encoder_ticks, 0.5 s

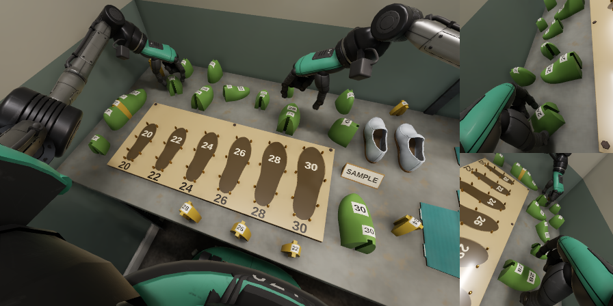R joints 86 29 -84 80 100 -56 -33, 548 7 91, 0 0 -100, 20 98 0, 45, tips 15 5 125, 16 88 126, 6 44 75, -10 40 66, -21 39 59. L joints 53 43 -19 51 78 -80 -70, 589 421 21, 0 0 -100, -59 80 0, 27, tips 15 -19 125, 15 -78 126, 7 -43 74, -10 -40 66, -22 -40 59. Torso joints 242. Base. Head 20 51. Camera 124 26 467, 48 22 -85, 34 -94 -4
3028,2374,1091,2960,3184,1406,1667,45,15,5,125,16,88,126,6,44,75,-10,40,66,-21,39,59,2649,2536,1830,2624,2932,1137,1256,27,15,-19,125,15,-78,126,7,-43,74,-10,-40,66,-22,-40,59,242,0,0,2048,2277,2630

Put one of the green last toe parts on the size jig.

3029,2374,1091,2960,3184,1406,1667,45,15,6,125,16,88,126,6,44,75,-10,40,66,-21,39,59,2648,2532,1830,2617,2931,1142,1249,7,17,-43,119,18,-52,120,7,-44,70,-10,-40,63,-21,-41,56,242,0,0,2048,2277,2629
